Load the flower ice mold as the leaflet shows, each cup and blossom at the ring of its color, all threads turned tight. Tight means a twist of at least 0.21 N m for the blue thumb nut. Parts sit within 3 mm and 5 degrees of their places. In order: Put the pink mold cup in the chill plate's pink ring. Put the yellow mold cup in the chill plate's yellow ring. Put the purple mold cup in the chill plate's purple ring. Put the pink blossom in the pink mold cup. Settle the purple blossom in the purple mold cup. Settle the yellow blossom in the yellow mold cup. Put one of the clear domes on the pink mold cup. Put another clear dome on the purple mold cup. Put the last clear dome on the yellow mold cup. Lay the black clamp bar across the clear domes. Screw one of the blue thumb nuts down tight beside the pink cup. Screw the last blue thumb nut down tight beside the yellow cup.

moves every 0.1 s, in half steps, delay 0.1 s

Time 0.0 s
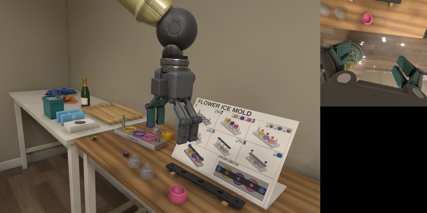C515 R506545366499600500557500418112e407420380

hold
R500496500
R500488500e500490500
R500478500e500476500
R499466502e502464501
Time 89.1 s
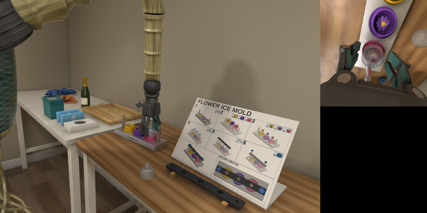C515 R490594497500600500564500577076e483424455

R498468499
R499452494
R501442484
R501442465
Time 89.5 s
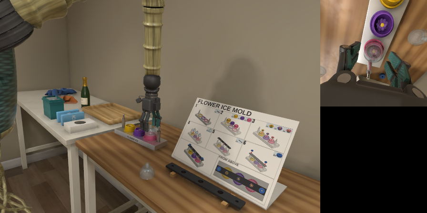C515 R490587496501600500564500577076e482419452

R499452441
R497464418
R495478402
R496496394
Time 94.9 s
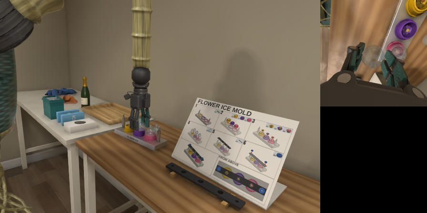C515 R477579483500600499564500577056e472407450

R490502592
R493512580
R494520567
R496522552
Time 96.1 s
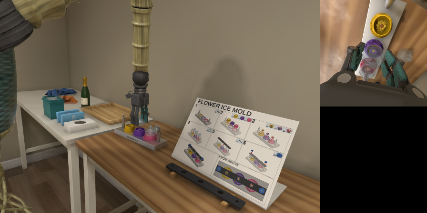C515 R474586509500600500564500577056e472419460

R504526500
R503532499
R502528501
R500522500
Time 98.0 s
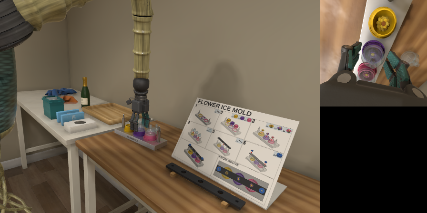C515 R475594509500600500564500577076e473425464

R497494501
R497484501
R500470500
R502454501
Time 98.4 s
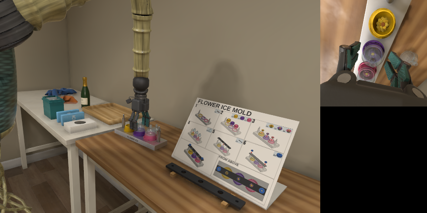C515 R475591510500600500564500577076e472423463

R506446509
R513446520
R522456533
R530470547
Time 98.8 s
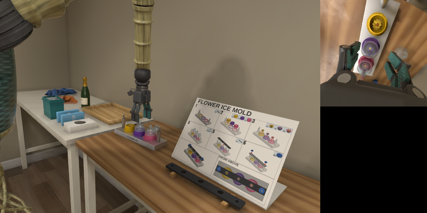C515 R478580513500600500564500577076e474417457

R537488558
R544506565
R549522566
R545536556
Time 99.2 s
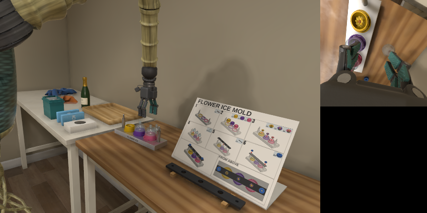C515 R487581527500600499564501577076e480425459

R542544545
R534544536
R526540526
R519532519
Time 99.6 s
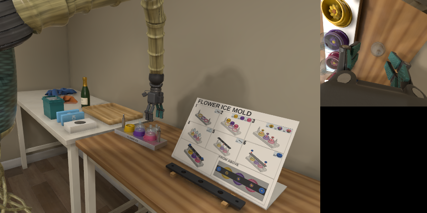C515 R495590535500600499564501577076e484437463

R511526512
R506518506
R502510501
hold
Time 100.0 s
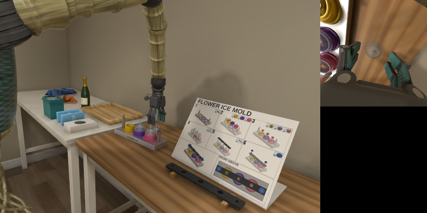C515 R497594537500600499564501577076e485441464

R498502499
hold
hold
R500512500
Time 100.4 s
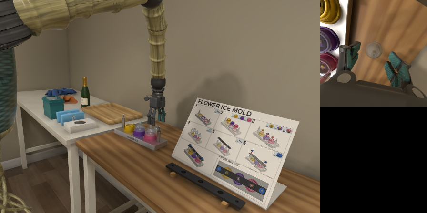C515 R497594537500600500564500577076e485442464

R500528500
R500542500
R502544501
R501540498
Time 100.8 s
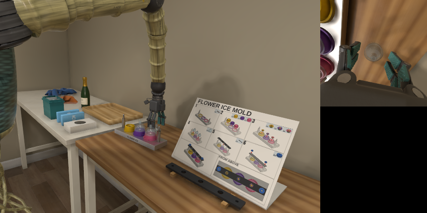C515 R497602537500600499564501577076e485448467

R500528500
R498518499
R498510499
R500504500
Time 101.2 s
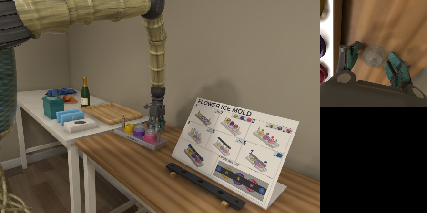C515 R497607537500600500564500577076e485452468

hold
hold
R500500500500500500475
hold
hold
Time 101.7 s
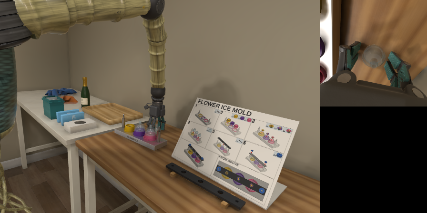C515 R497607537500600500564500577073e485452468

hold
R498498499
R498484499500500500493
R497468501500500500504
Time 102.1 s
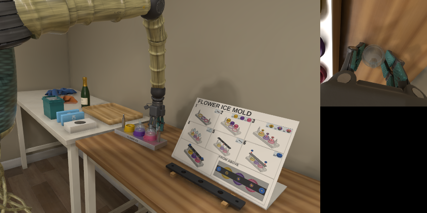C515 R497606537500600500564500577056e485451467

R489450498
R475438494
R454432488
R432430481500500500500
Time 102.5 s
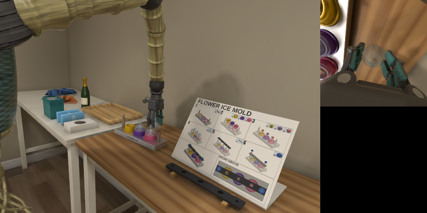C515 R494596536500600500564500577056e484443466

R417438479
R408448478
R411462473
R418472465
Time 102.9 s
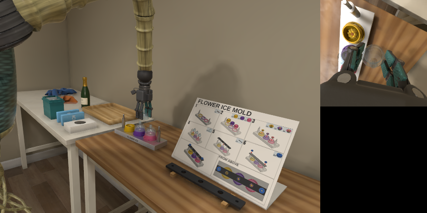C515 R474583530501600500564499577056e470424465

R431488464
R444502465
R460514473
R475522484
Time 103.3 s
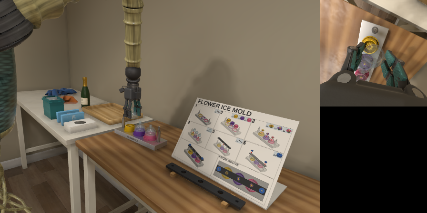C515 R461582523500600500564500577056e462418467

R488522493
R495516497
hold
R500500500
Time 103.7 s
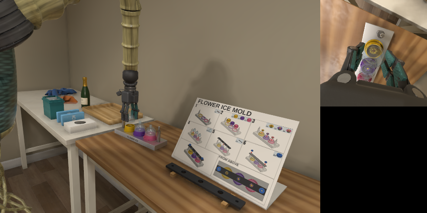C515 R460586522500600500564500577056e461420469

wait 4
R500500500
hold
hold
hold
R503512499
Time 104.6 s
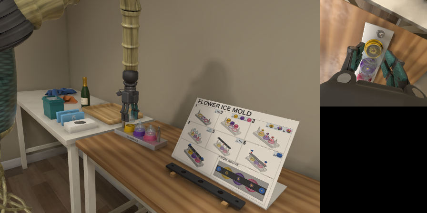C515 R460586522500600500564500577056e461421469

R504524498
R503530499
R500528500
R498522499
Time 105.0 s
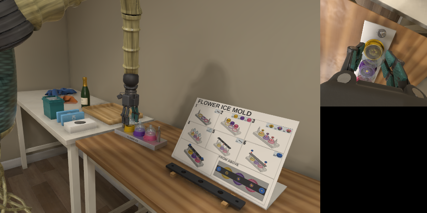C515 R461592522500600500564500577056e461425471

R498516499
R498512499
R500508500
hold
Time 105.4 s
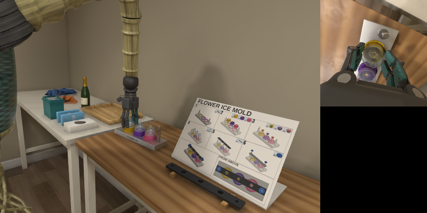C515 R460594522500600500564500577057e461427472

hold
R500500500
hold
hold
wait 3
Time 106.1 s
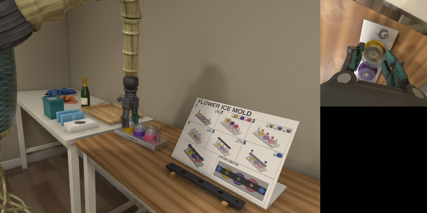C515 R460594522500600500564500577057e461427472

hold
hold
R500500500500500500520
hold
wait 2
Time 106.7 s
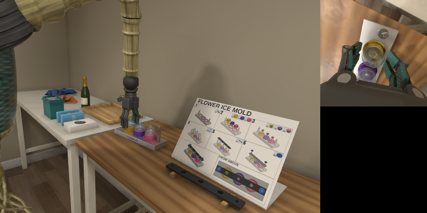C515 R461594522500600500564500577077e461427472

R498496499
R498484499
R500470500
R502458497
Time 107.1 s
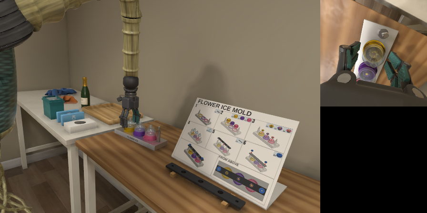C515 R460592522500600500564500577077e461424471

R506452490
R520454475
R536464454500502500500
R550472435
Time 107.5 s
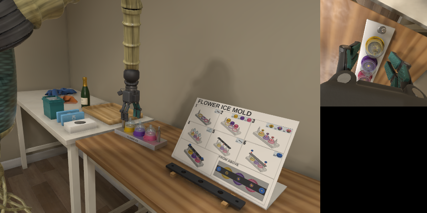C515 R463583518500600500564500577077e464416464

R559476421500502500500
R563482410500504500500
R563486407
R560492408498504499500
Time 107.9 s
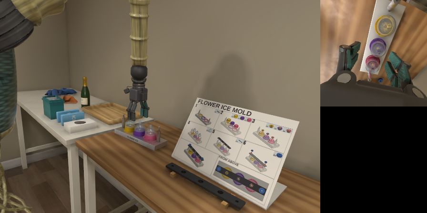C515 R476578500500600501566499575077e473409451

R558496407
R559500405498504499500
R562506404
R563512407500504500500
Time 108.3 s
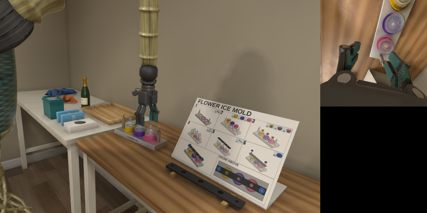C515 R489578480500600501568499573077e482406440

R566518409
R567522415498504499500
R567526415
R567526415
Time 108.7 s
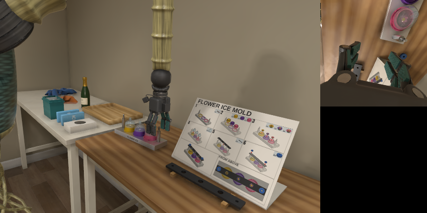C515 R501581463500600501570499572077e491408431

R567524415
R568522413
R567520412
R567518412
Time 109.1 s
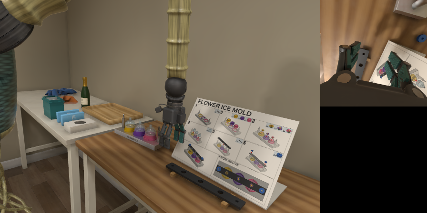C515 R518587442500600501570500572077e506413413

R566518414
R562518416
R556518422
R548514434
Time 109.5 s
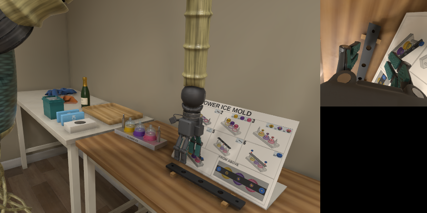C515 R530591426500600501570500572077e513417399

R538514443
R531512458498502499500
R522512469
R512512481
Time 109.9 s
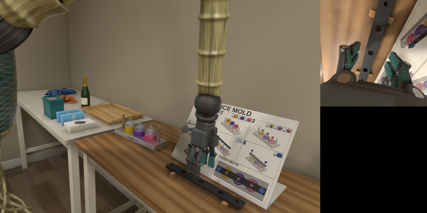C515 R540595413499600501570500571077e519422384

R503510495
R499506502
hold
hold
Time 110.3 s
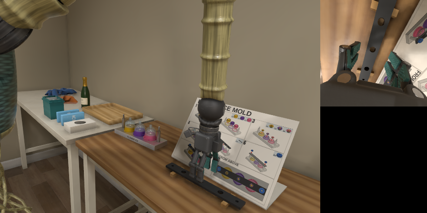C515 R541597411500600500570500571077e520423385

hold
hold
hold
hold
R497498501
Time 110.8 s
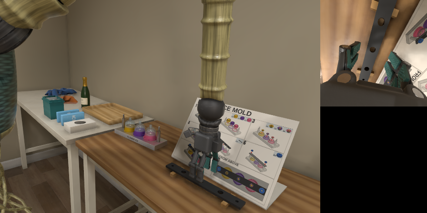C515 R541597411500600500570500571077e520423385

hold
hold
R497500501500500500484
R493506503
R489514503
